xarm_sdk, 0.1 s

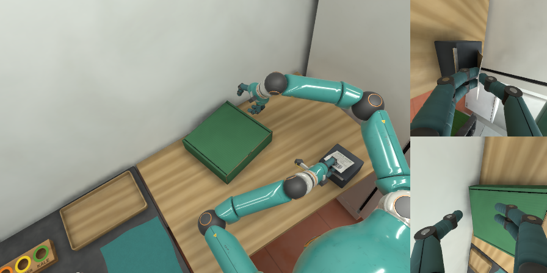R 710 -145 213, 56 12 -82, -80 -16 -57, 57, tips 0 -38 146, 12 37 147, -12 37 147. L 337 -246 130, 9 -87 -49, 4 -49 87, 0, tips 0 7 145, 12 -6 146, -12 -6 146. Base. Camera 53 297 1189, 52 -19 -83, -53 -83 -15
right.set_servo_cartesian([710.4, -144.8, 212.7, -145.2, 0.3, -78.4])
right.set_gripper_position(387)
right.move_thumb(0.0, -37.9, 145.6)
right.move_index(11.5, 36.8, 146.9)
right.move_middle(-11.5, 36.5, 146.8)
left.set_servo_cartesian([337.3, -245.6, 129.6, 119.2, -0.4, 5.7])
left.set_gripper_position(0)
left.move_thumb(0.0, 7.4, 145.0)
left.move_index(11.5, -5.6, 146.3)
left.move_middle(-11.5, -5.6, 145.7)
base.move(0.0, 0.0, 0.0)

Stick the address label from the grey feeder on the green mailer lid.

right.set_servo_cartesian([710.4, -144.9, 213.4, -145.1, 0.3, -78.4])
right.set_gripper_position(385)
right.move_thumb(0.0, -37.7, 145.6)
right.move_index(11.5, 37.2, 147.0)
right.move_middle(-11.5, 36.2, 146.8)
left.set_servo_cartesian([336.9, -246.9, 135.6, 119.2, -0.4, 5.7])
left.move_thumb(0.0, -2.7, 140.3)
left.move_index(11.5, 1.8, 142.5)
left.move_middle(-11.5, 0.4, 143.2)
